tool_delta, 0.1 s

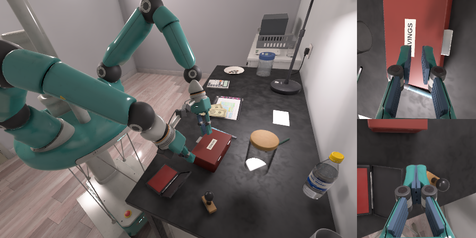R -6 435 355, 47 87 14, 78 -34 -52, 0. L 68 472 518, 17 87 -46, -75 41 51, 14. Camera 579, -6 61 79, 99 10 0

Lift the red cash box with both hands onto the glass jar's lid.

R509495518500500500501 L480495497506502502500
